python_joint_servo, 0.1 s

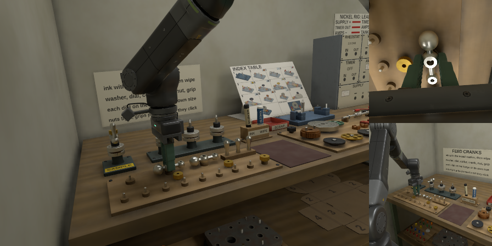R joints -35 50 73 0 56 -56, 564 278 894, 0 0 -100, 100 2 0, 23. Torso joints 466. Camera 19 415 1129, 92 -32 -22, -35 -93 -8
arm.servo_j([-0.616, 0.876, 1.282, 0.002, 0.982, -0.978])
arm.gripper.move(0.023)
torso.move(0.466)

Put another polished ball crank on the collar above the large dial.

arm.servo_j([-0.616, 0.871, 1.280, 0.002, 0.990, -0.977])
arm.gripper.move(0.016)
